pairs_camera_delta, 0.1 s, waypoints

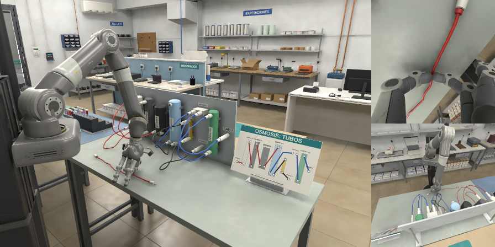R -281 262 1309, -16 96 22, -30 16 -94, 0, tips 0 -14 158, 30 103 172, 0 9 161, -30 103 172. Base. Camera 670, -1 -95 -31

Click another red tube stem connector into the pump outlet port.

position x=+0 y=+0 z=+0 rotation rx=+0.4 ry=-0.7 rz=+0.0 grip=+24 thumb thumb_x=+0 thumb_y=-11 thumb_z=+0 index index_x=+0 index_y=+22 index_z=-15 middle middle_x=+0 middle_y=+14 middle_z=-1 ring ring_x=+0 ring_y=+21 ring_z=-15 | base forward=+0 left=+0 turn_left=+0.0
